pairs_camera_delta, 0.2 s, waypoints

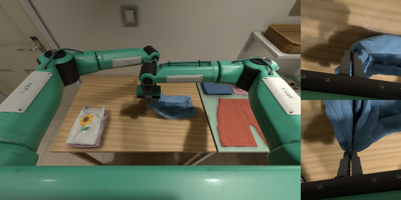R -9 17 660, -1 58 81, 100 3 -1, 4. L -1 -88 759, -1 63 78, 100 5 -3, 5. Base. Head 0 53. Camera 692, 0 -60 -80

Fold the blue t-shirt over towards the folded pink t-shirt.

R: position x=+7 y=-19 z=-25 rotation rx=-0.1 ry=+0.5 rz=+0.5 grip=-4 | L: position x=+5 y=-20 z=-24 rotation rx=+0.0 ry=+0.3 rz=+0.6 grip=-3 | base forward=+0 left=+0 turn_left=+0.0 | head pan=-0.1 tilt=+0.0
